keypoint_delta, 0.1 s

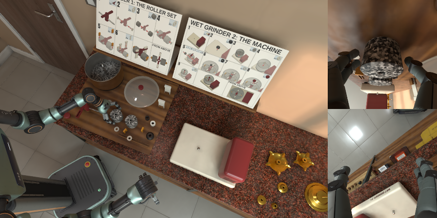R -67 1122 30, 0 100 0, -52 0 85, 126, tips 0 -75 146, 12 74 147, -12 74 147. L -306 1256 475, 47 86 -18, 36 0 93, 90, tips 0 54 145, 12 -53 147, -12 -53 146. Base. Camera 1300, 0 92 38, 100 0 0

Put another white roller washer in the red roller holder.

R500500500 L500500500496500490504500510t500495500i500505500m500506500 B500500500
